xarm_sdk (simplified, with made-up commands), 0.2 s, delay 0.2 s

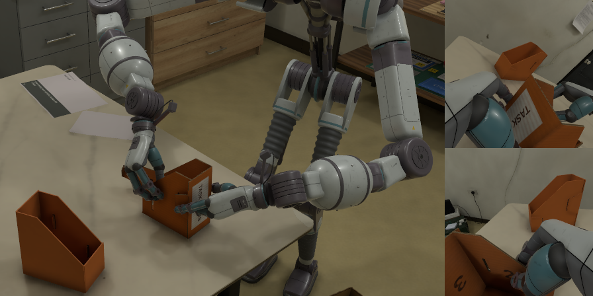R 778 -95 102, 3 59 -80, 99 -12 -5, 0, tips 21 48 153, 29 65 153, 5 66 154. L 753 5 106, -23 -88 -42, -97 21 9, 65, tips 22 -2 154, 22 -118 155, 9 -56 79. Base. Camera 1993 699 1153, -76 -38 -53, -49 87 6
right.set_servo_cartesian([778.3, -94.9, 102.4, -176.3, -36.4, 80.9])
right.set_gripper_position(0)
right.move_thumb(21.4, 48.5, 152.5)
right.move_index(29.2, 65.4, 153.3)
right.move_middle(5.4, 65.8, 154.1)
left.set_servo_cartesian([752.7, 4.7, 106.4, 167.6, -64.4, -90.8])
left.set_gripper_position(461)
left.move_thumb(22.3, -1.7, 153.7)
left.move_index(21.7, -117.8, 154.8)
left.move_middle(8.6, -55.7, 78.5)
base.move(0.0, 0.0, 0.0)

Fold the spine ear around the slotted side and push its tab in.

right.set_servo_cartesian([770.2, -92.6, 94.4, -179.5, -36.1, 82.8])
right.move_thumb(22.6, 83.0, 136.6)
right.move_index(29.6, 53.1, 148.5)
right.move_middle(6.3, 53.0, 148.3)
left.set_servo_cartesian([752.2, 3.9, 103.5, 167.4, -64.4, -91.0])
left.set_gripper_position(457)
left.move_thumb(22.3, -2.7, 153.7)
left.move_index(21.2, -117.2, 154.9)
left.move_middle(8.6, -55.7, 78.8)
